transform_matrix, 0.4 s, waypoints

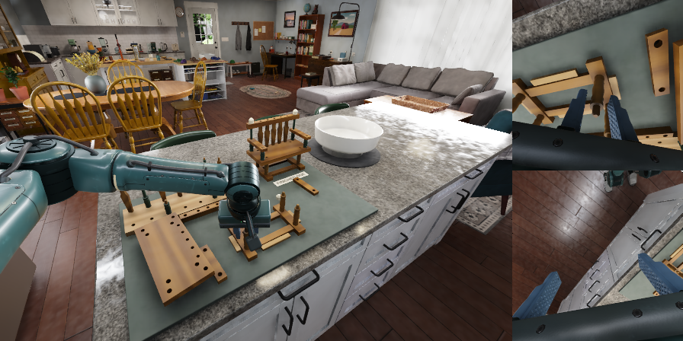R 337 -333 407, 0 0 -100, 0 100 0, 110. L 489 106 83, 27 5 -96, -19 98 0, 31. Base. Head 10 33. Camera 117 16 517, 83 15 -54, 17 -98 0
right matrix: -1.000 0.000 0.000 0.337 0.000 1.000 0.002 -0.333 0.000 0.002 -1.000 0.407; gripper: 0.110
left matrix: -0.945 -0.187 0.268 0.489 -0.181 0.982 0.046 0.106 -0.272 -0.005 -0.962 0.083; gripper: 0.031
base: 0.000 0.000 0.000
head: 0.174 0.569

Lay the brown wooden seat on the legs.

left matrix: -0.945 -0.117 0.305 0.485 -0.096 0.992 0.086 0.123 -0.313 0.052 -0.948 0.126
